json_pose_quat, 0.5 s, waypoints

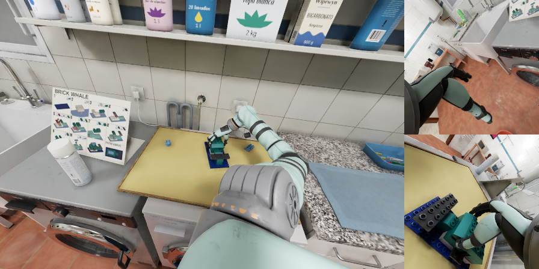R 198 -650 931, 9 -5 -99, 85 53 6, 63, tips 13 3 105, 20 78 105, 6 78 105. L 541 148 1095, 0 0 -100, -100 0 0, 81, tips 13 10 103, 18 -89 104, 3 -90 105. Base. Head -66 36. Camera 69 -82 1431, 28 -74 -61, -91 -41 7
{"right": {"position": [0.198, -0.650, 0.931], "rotation": [0.053, 0.485, 0.873, 0.002], "gripper": 0.063, "thumb": [0.013, 0.003, 0.105], "index": [0.020, 0.078, 0.105], "middle": [0.006, 0.078, 0.105]}, "left": {"position": [0.541, 0.148, 1.095], "rotation": [0.000, 0.707, -0.707, -0.001], "gripper": 0.081, "thumb": [0.013, 0.010, 0.103], "index": [0.018, -0.089, 0.104], "middle": [0.003, -0.090, 0.105]}, "base": [0.000, 0.000, 0.000], "head": [-1.150, 0.629]}

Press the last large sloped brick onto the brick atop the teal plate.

{"right": {"position": [0.166, -0.666, 0.955], "rotation": [-0.009, 0.485, 0.874, -0.025], "gripper": 0.071, "thumb": [0.013, -0.003, 0.105], "index": [0.021, 0.082, 0.105], "middle": [0.006, 0.081, 0.105]}, "left": {"position": [0.541, 0.148, 1.094]}}
